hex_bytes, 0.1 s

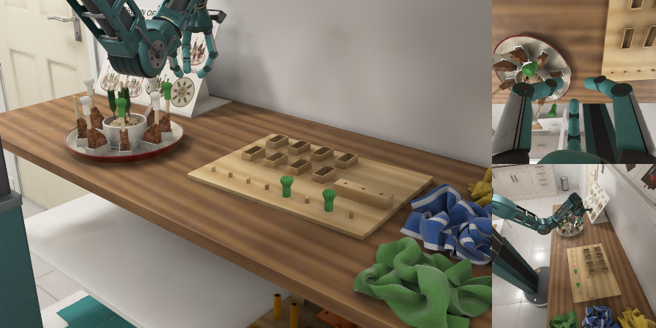R -136 350 1354, -9 99 -6, 27 -3 -96, 39, tips 0 -28 152, 24 14 152, -24 14 153. Base. Camera 1415, 0 40 92, 100 1 0

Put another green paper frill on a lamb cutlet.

89995B8307EF7D97FBBB6800800800800800800800800800800800800
